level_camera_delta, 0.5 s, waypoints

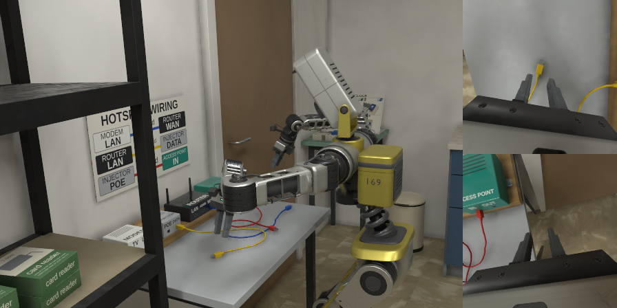R 165 526 1991, -39 89 23, 50 0 87, 31. L -63 596 1425, -23 95 -19, -65 0 76, 31. Base. Camera 1476, -1 23 97, 100 5 0

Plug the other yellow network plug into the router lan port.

R500500500 L486562489500505499500 B500500500
